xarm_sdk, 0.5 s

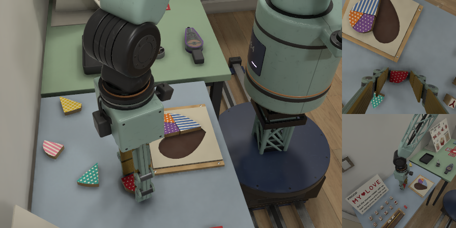R 572 499 831, 0 0 -100, -29 96 0, 64. Base. Camera 586 990 1511, -12 -69 -71, -99 17 1
arm.set_servo_cartesian([572.0, 498.5, 830.9, 180.0, -0.1, -162.9])
arm.set_gripper_position(307)
base.move(0.0, 0.0, 0.0)

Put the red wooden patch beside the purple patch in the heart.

arm.set_servo_cartesian([572.1, 498.6, 830.7, 180.0, 0.0, -162.9])
arm.set_gripper_position(211)
base.move(0.0, 0.2, 0.0)
